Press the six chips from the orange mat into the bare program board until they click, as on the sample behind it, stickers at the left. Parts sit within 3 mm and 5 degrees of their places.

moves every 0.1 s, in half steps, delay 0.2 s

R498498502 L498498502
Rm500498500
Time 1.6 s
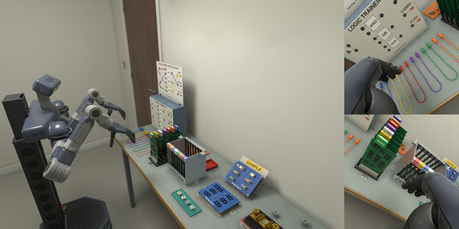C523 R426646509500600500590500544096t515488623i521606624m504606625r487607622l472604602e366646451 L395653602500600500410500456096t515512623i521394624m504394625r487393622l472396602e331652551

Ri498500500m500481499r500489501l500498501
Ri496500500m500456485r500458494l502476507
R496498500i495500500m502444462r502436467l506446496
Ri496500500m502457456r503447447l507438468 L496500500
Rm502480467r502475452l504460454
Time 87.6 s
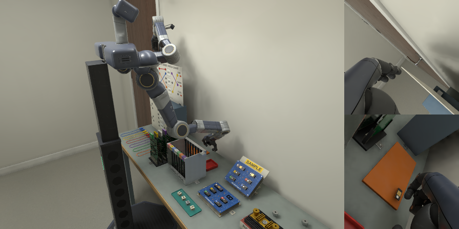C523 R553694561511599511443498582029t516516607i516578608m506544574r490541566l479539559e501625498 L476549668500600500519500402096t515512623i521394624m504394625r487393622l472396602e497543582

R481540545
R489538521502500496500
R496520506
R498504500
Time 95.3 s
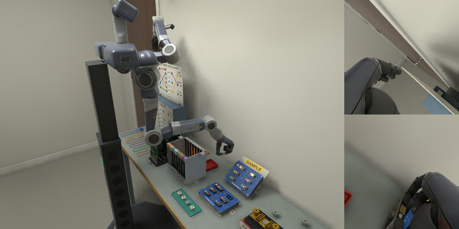C523 R567679514497598480592511537015t517526607i517567608m506545564r490542557l478542551e469632499 L476549668500600500519500402096t515512623i521394624m504394625r487393622l472396602e497543582

R501506448498538498500
R499508448498536498500
R499508448498536498500
R497510450498538498500
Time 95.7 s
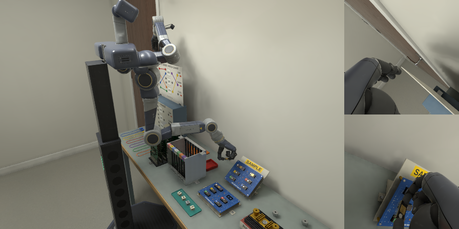C523 R567680503492598481599510509015t517526607i517567608m506545564r490542557l478542551e469632500 L476549668500600500519500402096t515512623i521394624m504394625r487393622l472396602e497543582

R497512448498538498500
R495512448498536498500
R495514448498536498500
R493516447496536496500
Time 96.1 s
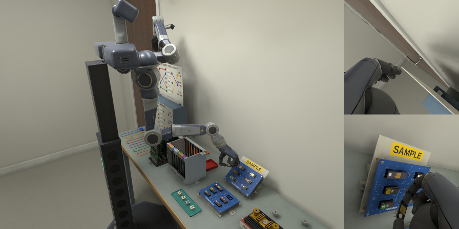C523 R567683491488598483598509480015t517526607i517567608m506545564r490542557l478542551e469632500 L476549668500600500519500402096t515512623i521394624m504394625r487393622l472396602e497543582

R493518449496536496500
R491520449496536496500
R489522449496538498500
R489524451496538498500
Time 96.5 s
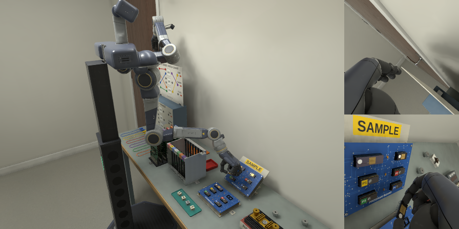C523 R566687479486598485588506454015t517526607i517567608m506545564r490542557l478542551e471632500 L476549668500600500519500402096t515512623i521394624m504394625r487393622l472396602e497543582

R489528451494536496500
R485532453492536496500e519498489
R485532457494532498500
R486534463494528498500
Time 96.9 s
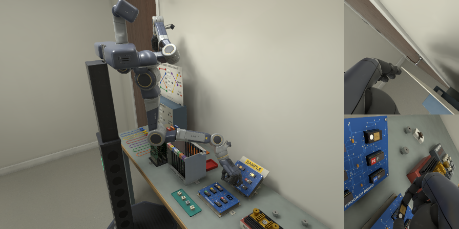C523 R564693468484598486572502430015t517526607i517567608m506545564r490542557l478542551e475632499 L476549668500600500519500402096t515512623i521394624m504394625r487393622l472396602e497543582

R490532475494520498500
R491528485496514500500
R496514494
R498504500
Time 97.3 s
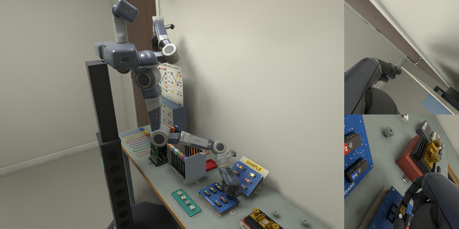C523 R562701460483597486555497417015t517526607i517567608m506545564r490542557l478542551e479631497 L476549668500600500519500402096t515512623i521394624m504394625r487393622l472396602e497543582

hold
hold
R496500502502500498500
R496502504
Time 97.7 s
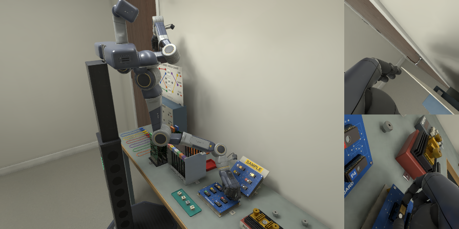C523 R561703459482597485553497415015t517526607i517567608m506545564r490542557l478542551e480631497 L476549668500600500519500402096t515512623i521394624m504394625r487393622l472396602e497543582

hold
R498502502
R498504500
R498504500
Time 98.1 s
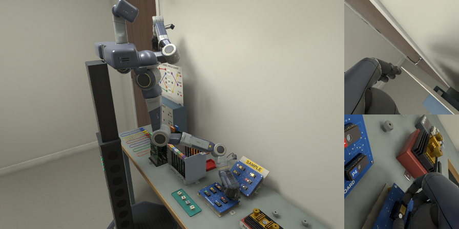C523 R561704460483598486552497415015t517526607i517567608m506545564r490542557l478542551e480631497 L476549668500600500519500402096t515512623i521394624m504394625r487393622l472396602e497543582

hold
Rt499503498i502493497
Rt499504498i502492497m500500499
Rt499505498r500501499
Ri501493497
